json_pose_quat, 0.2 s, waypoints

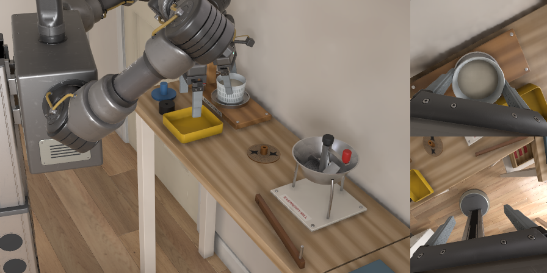R 353 -160 328, 0 0 -100, 0 -100 0, 110. L 631 327 82, 21 -10 -97, -45 -89 0, 99. Base. Camera -11 -1468 1114, 25 80 -55, 96 -27 3
{"right": {"position": [0.353, -0.160, 0.328], "rotation": [0.001, -1.000, 0.000, 0.000], "gripper": 0.110}, "left": {"position": [0.631, 0.327, 0.082], "rotation": [0.026, 0.966, -0.231, 0.115], "gripper": 0.099}, "base": [0.000, 0.000, 0.000]}

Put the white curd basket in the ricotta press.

{"right": {"position": [0.352, -0.160, 0.328]}, "left": {"gripper": 0.110}, "base": [0.000, 0.000, 0.001]}
